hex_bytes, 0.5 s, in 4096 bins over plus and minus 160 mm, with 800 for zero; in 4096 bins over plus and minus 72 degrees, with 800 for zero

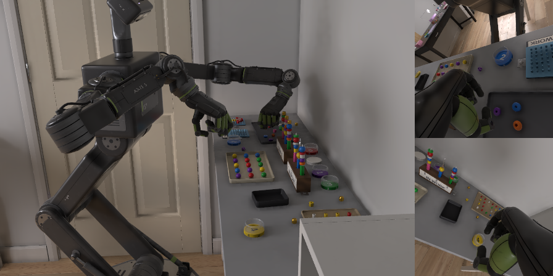R 0 421 1180, 0 100 1, 100 0 -8, 13, tips 17 27 106, 18 67 107, 7 44 74, -10 40 66, -21 39 60. L 228 604 1776, 0 100 0, 81 0 59, 11, tips 18 -28 107, 17 -65 108, 6 -43 74, -10 -40 66, -22 -39 59. Base. Camera 660, -1 34 94, 100 4 0

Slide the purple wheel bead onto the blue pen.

7FC7FF801800800800DD08008008008008008008008008008008008008008008007F782B85280B80085CE27800800800800800800800800800800800800800800800800800800
